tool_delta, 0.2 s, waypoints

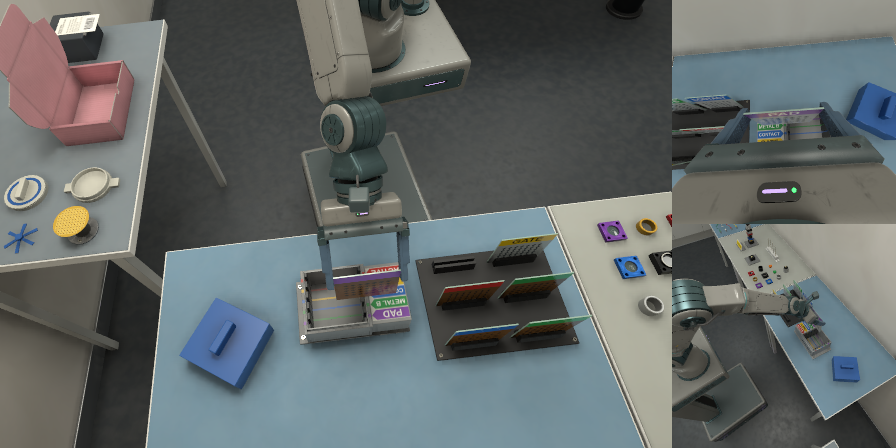R 16 581 227, 7 73 -68, -99 -1 -11, 101. Camera 777, -5 88 48, 100 5 0

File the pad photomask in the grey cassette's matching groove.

R506544518500500500487
